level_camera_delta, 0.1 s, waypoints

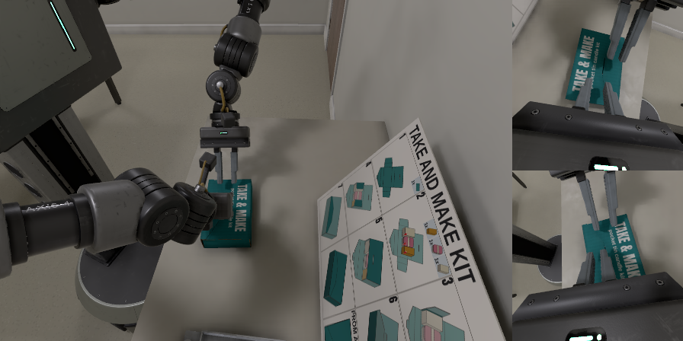R -121 539 398, 2 75 66, 100 0 -3, 12. L -95 545 467, -1 75 -67, -100 1 3, 22. Camera 1397, -4 74 67, 100 5 0

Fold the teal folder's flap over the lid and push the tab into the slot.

R506482470500499501540 L497480506500501500540
